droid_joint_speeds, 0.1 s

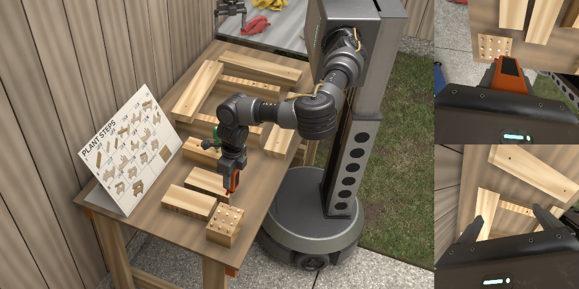R joints 120 43 -118 127 -71 13 68, 431 -288 312, 0 0 -100, -97 -23 0, 106. L joints 117 70 -131 107 -73 4 -83, 422 515 229, 0 0 -100, -47 -88 0, 42. Torso joints 803. Base. Camera 443 1493 1338, 2 -72 -70, -100 -2 0

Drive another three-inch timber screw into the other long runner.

[0.00, -0.01, 0.00, 0.00, 0.00, 0.00, 0.01, 0.04, 0.00, 0.02, 0.00, -0.01, 0.00, 0.00, -0.02, 0.77, -0.001, 0.000, 0.000, 0.00]
